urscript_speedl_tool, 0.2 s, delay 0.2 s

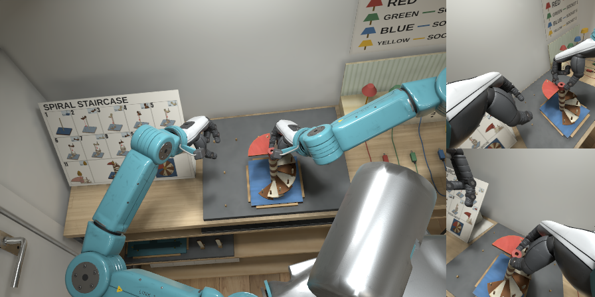R -4 941 526, -43 90 -6, -9 3 100, 7, tips 16 30 124, 16 60 125, 6 45 63. L -148 875 510, 33 94 -6, -19 0 -98, 16, tips 15 -25 124, 15 -69 125, 6 -44 74. Base. Camera 1953, -12 86 49, 99 14 0

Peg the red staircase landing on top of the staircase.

speedl(in_tool([-0.010, -0.002, 0.021, 0.12, -0.01, -0.24]), a=5) # right
rq_move(255) # right
set_thumb([0.000, 0.000, 0.000]) # right
set_index([0.000, 0.000, 0.000]) # right
set_middle([0.000, 0.000, 0.000]) # right
speedl(in_tool([0.000, 0.000, 0.000, 0.00, 0.00, 0.00]), a=5) # left
rq_move(212) # left
set_thumb([0.000, 0.000, 0.000]) # left
set_index([0.000, 0.000, 0.000]) # left
set_middle([0.000, 0.000, 0.000]) # left
set_base([0.000, 0.000, 0.00])
